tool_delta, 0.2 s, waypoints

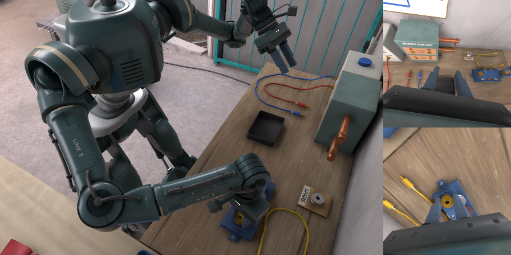R 114 699 346, 0 100 0, -64 0 77, 28. L 281 488 726, 52 71 -47, -68 0 -74, 38. Base. Camera 768, -1 72 70, 100 2 0

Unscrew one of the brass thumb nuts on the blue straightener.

R499499500501500439472 L500500500 B500500500
